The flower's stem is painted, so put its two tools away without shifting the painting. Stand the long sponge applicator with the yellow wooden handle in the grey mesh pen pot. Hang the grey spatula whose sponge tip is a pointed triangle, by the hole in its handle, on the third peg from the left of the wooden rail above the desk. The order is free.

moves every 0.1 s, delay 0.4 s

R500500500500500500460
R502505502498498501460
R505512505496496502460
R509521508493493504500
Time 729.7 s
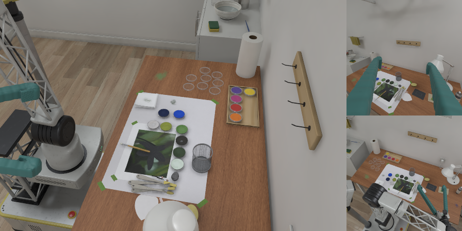C545 R423626363590529531528515405190e356575453

R511530512489490506460
R513534513487488506460
R513534513487487506460
R512533512487487506460
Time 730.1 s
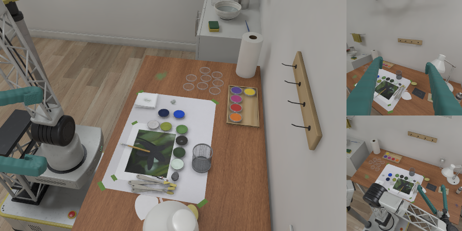C545 R424630364588532534532512406179e356575453

R512532512487487506460
R512531512488487505460
R511530512488486504460
R510529511488486504460
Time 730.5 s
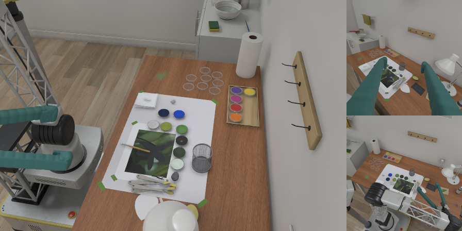C545 R430644369578545542548498412143e358575451

R511528511488486504460
R511528510488486503460
R510527510488486502460
R510527510488486502460
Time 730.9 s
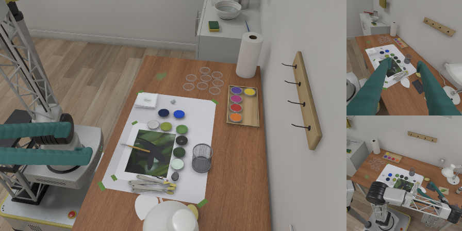C545 R435657374566558548566487426107e361575450

R510526511489485502460
R509526510489485502465
R509526509490485501500
R509524510490484500500
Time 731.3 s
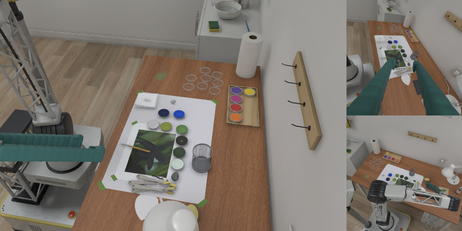C545 R439669379552569550581479445071e363575451

R510524509490484500500
R510524509490484500500
R509524509490484500500
R509524509491484500500
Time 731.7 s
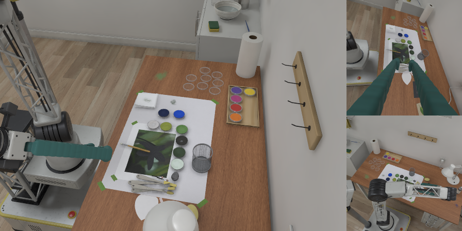C545 R443680383539577550591474468035e366575451

R509523509491484500500
R509523508491484500500
R508522509491484499500
R508522508492483499500
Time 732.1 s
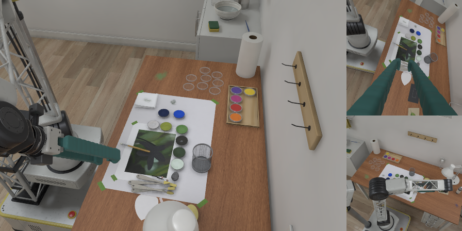C545 R448691387526584547596472496032e368575452

R508522508492483499500
R509522508492483499500
R509521508493483498500
R509522508493483499500
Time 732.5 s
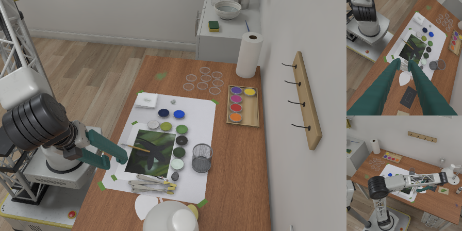C545 R451701391515590541594474523032e370575454

R508522508493483499500
R509521508493483498500
R508521507493483498500
R508520508494483498500
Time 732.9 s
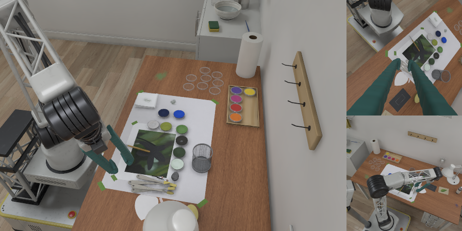C545 R455710394506594534584477549032e372575455

R508520508494483499500
R508521507494482499500
R508520507494482498500
R508520507495483498500
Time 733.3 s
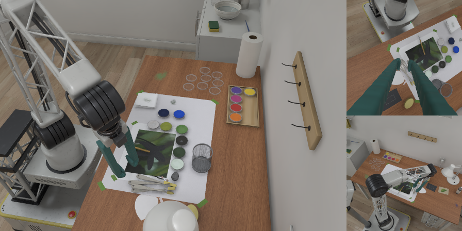C545 R458720397499597525568483571032e374575457

R508520508495483498500
R508521508495482499500
R508519508495482499500
R508518506495483499500
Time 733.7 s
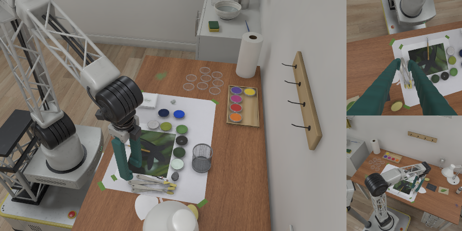C545 R462728401494599515547489588032e375575459

R507515505496485498500
R505512505497489498500
R503508503498493499500
R501505502500496499500
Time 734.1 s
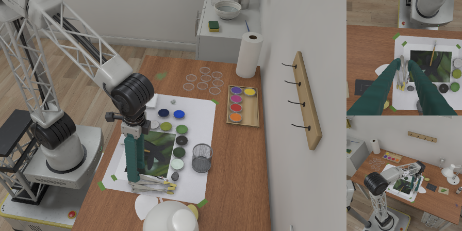C545 R465737404492600506522496598032e377575460

R501502500500498499500
hold
hold
R500501501
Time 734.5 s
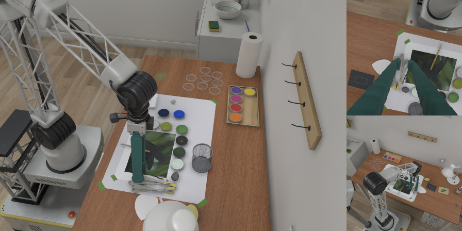C545 R467742406492600500507500600032e377575461

R499505504
R498511506
R497514508
R498515508
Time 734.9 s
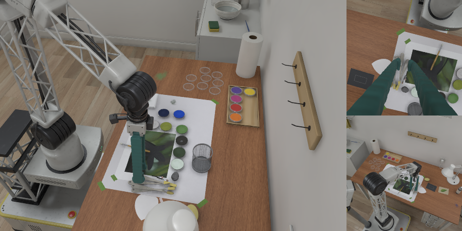C545 R467742406493600500506500600032e377575462

R498513505
R499511502501500500500
R499509501
R499508500
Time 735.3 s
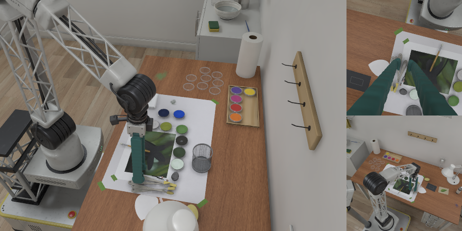C545 R466747408493600500506500600032e377575462

R494504500500500501500
R486502501500500502500
R476502502500500504500
R469501502501500506500
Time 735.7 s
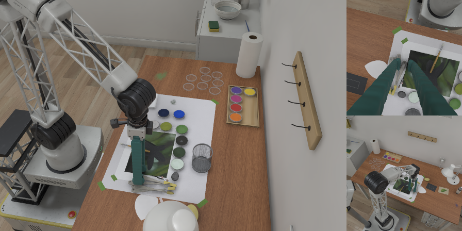C545 R466751409493600501506500600032e379575461

R464501503501500507500
R463501503501500507500
R461501503501500507500
R461501502501500507500
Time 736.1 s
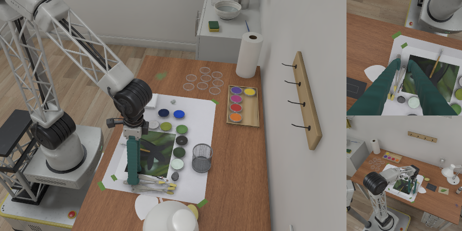C545 R459752410490599500506500600032e377575462

R462501503501500508500
R462501503501500509500
R463501503501500508500
R465501502501500507500
